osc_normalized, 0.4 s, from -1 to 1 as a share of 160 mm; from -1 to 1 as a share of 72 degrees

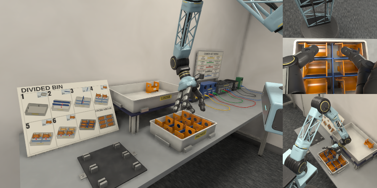R 422 -71 166, -55 28 -79, 36 93 8, 57, tips 0 -41 176, 30 124 157, 0 39 178, -30 125 157. Camera 233 717 454, 54 -79 -28, -82 -58 4

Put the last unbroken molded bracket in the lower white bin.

[0.063, 0.043, 0.285, -0.096, -0.201, 0.015, -0.04, 0.000, -0.038, 0.000, 0.000, 0.000, 0.000, 0.000, 0.036, 0.000, 0.000, 0.000, 0.000]
